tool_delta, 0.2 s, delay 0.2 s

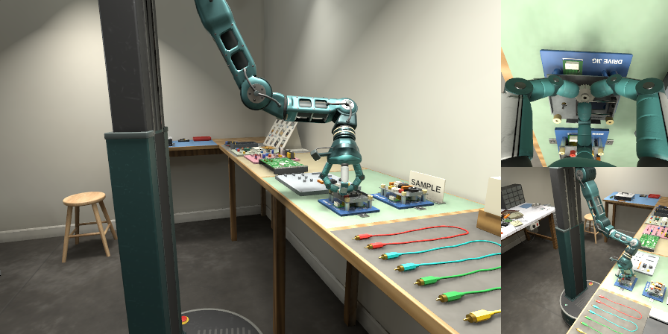R 260 249 799, 0 100 1, 22 -1 98, 17, tips 0 -17 135, 15 9 135, -15 8 135. Base. Camera 277, 0 20 98, 100 2 0

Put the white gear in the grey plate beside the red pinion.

R500500507500501500485t500504498i493496496m507496496 B500500500
